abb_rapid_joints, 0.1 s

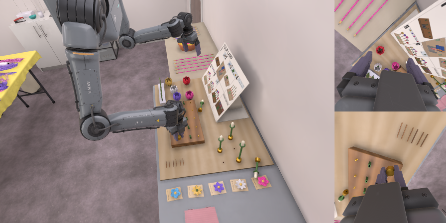R joints -17 24 -17 98 -47 -67 130, 255 -234 95, 0 -1 -100, -87 -49 1, 23. L joints -3 8 -10 109 47 -97 3, 423 281 263, 17 1 -99, 61 -78 10, 94. Torso joints 684. Base. Camera 257 -845 928, -4 69 -72, 99 -8 -13
T_ROB_R: MoveAbsJ [-17.2,24.3,-16.7,98.2,-47.1,-67.2,129.7], vmax, fine, tool0;
T_ROB_R: g_MoveTo 22.7;
T_ROB_L: MoveAbsJ [-3.4,8.3,-9.9,109.1,47.0,-96.8,3.2], vmax, fine, tool0;
T_ROB_L: g_MoveTo 94.0;
Set_torso [683.6];
Set_base [0.0,0.0,0.0];

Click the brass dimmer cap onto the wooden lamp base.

T_ROB_R: MoveAbsJ [-15.0,24.1,-23.0,100.2,-48.2,-70.1,125.0], vmax, fine, tool0;
T_ROB_R: g_MoveTo 0.2;
T_ROB_L: MoveAbsJ [-3.4,8.2,-9.9,109.0,47.0,-96.8,3.2], vmax, fine, tool0;
Set_base [0.0,-0.1,0.0];
